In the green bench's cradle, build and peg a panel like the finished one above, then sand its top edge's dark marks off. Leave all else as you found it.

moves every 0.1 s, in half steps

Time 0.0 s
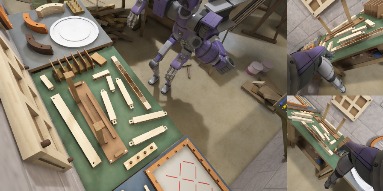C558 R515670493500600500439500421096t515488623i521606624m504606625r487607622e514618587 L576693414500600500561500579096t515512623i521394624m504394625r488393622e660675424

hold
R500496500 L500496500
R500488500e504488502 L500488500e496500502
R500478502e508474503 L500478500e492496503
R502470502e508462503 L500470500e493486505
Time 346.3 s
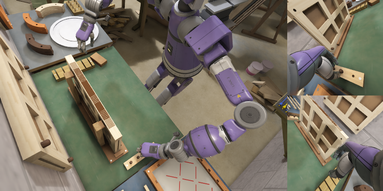C558 R449667420500600500451500413045t515517624i524576625m507576625r490540566e481623513 L538710293499600500599501484023t515472624i524434626m507434625r490460566e613613308

L502536502
L500540502
L498536500
L500522500
hold
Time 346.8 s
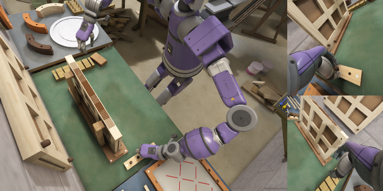C558 R449667420500600500452500413045t515517624i524576625m507576625r490540566e481623513 L538719294499600500599501484023t515472624i524434626m507434625r490460566e609618307

hold
Lt500498500i500503500m500503500
Lt500496500i500506500m500505500
Lt500496500m500505500
Lt500496500i500506500m500505500
Lt500497500i500506500m500505500
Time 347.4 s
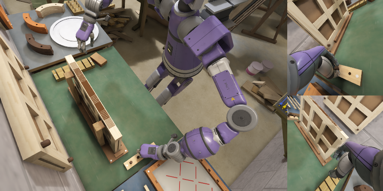C558 R449667420500600500452500413045t515517624i524576625m507576625r490540566e481623513 L538719294499600500599501484012t515468624i524441626m507440626r490460566e609618307

Lt500497500i500506500m500505500
Lt500496500i500507499m500506499
Lt500501500i500501499m500506500
Lt500497499i499503499m500501499
Lt501492497i499504498m499502498r500499498
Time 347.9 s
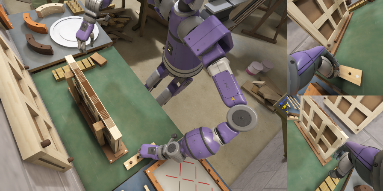C558 R449667420500600500451500413045t515517624i524576625m507576625r490540566e481623513 L538719294499600500599501484009t515468625i524444626m507444626r490460566e609618307

Lt501491498i499504499r500500497
hold
Lt501494499i499505499r500500497
Lr500500497
Lr500500497
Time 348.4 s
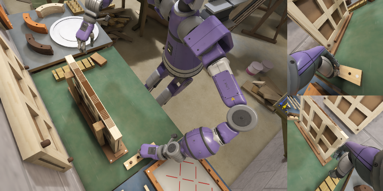C558 R449667420500600500452500413045t515517624i524576625m507576625r490540566e481623513 L538719294499600500599501484007t515467624i525444626m506444625r490460561e609618307

L500496500
L500474500t501493498r500499498
L498450502498502500500
L487446515488510501500
L473458532480518502500i498506498r500499499
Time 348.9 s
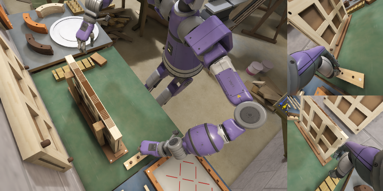C558 R449667420500600500452500413045t515517624i524576625m507576625r490540566e481622513 L536709296499600494598500479007t515466624i525444626m506444625r490459559e612614308

L462474543476522502500
L453484550474524502500r499499499
L449490555474524500500
L446494557474524500500t502492498
L442496563472524501500r500500499
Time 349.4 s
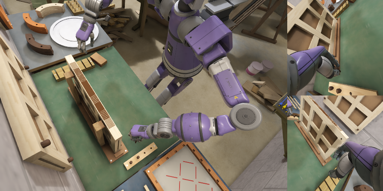C558 R449667420500600500451500413045t515517624i524576625m507576625r490540566e481623513 L523706309495596471591493459007t514466624i524445626m506444625r489458558e609616307

L441498567472524503500e455530490
L441496571471524505500
L441496571471524505500r500499499
L443496577471524505500
L444496579471524507500t502491498
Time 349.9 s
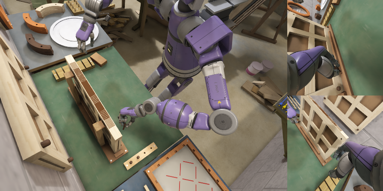C558 R449667420500600500451500413045t515517624i524576625m507576625r490540566e480623513 L507704328482584450580483443007t515466624i524445626m506444625r489457557e595626305

L446496581471524509500i498507497
L448498583471524509500
L448500585471524509500e420554523
L448500583471522511500
L448502583473522512500
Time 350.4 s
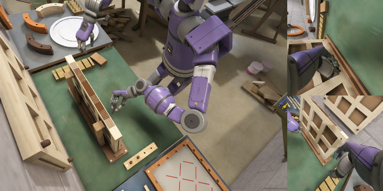C558 R449667420500600500451500413045t515517624i524576625m507576625r490540566e481622513 L491703350462566435569473433007t514466624i524444626m506444625r489457556e575641310

L450508586473522512500
L448510582471520511500
L448514582471522511500e424544557
L446518579471522513500e428536562
L445522577471520513500e434534566
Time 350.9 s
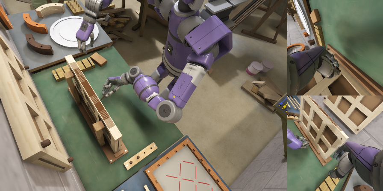C558 R449667420500600500451500413045t515517624i524576625m507576625r490540566e480623513 L476706372442541430559461429007t514466624i524444626m506444625r489457556e554655325

L445526575473520512500e439530569
L443528575471522511500
L443528571471522511500
L441532569471522509500
L446530557473518510500
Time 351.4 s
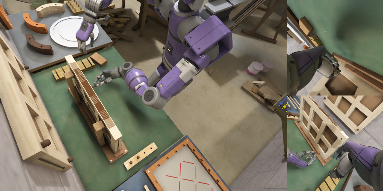C558 R449667420500600500451500413045t515517624i524576625m507576625r490540566e480623513 L460713392426515434550447432007t514466624i524444626m506444625r489457556e540662345

L449528547475518510500e464504563
L453524532477516508500
L454518518482514504500
L469512507488510503500
hold
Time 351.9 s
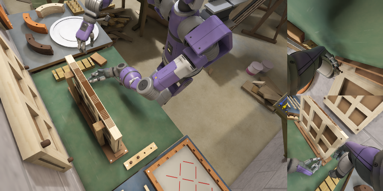C558 R449667420500600500452500413045t515517624i524576625m507576625r490540566e481622513 L449717398419500442546438436007t514466624i524444626m506444625r489457556e533663358

hold
hold
hold
L494500499500498498500
L488500497502494498500t501491497m501502500r500500499
